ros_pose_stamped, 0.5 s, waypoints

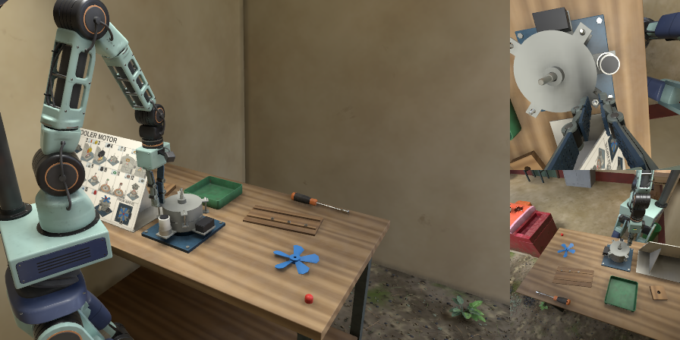R 318 126 130, -1 0 -100, -87 -49 1, 17. Base. Camera -111 -1040 742, 52 76 -39, 82 -57 0
pose: {position: {x: 0.3178, y: 0.1260, z: 0.1301}, orientation: {x: 0.863, y: -0.506, z: -0.004, w: 0.001}}
gripper: {position: 0.0165}
base: {forward: 0.0000, left: 0.0000, turn_left: 0.000}

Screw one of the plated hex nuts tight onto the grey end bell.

gripper: {position: 0.0086}
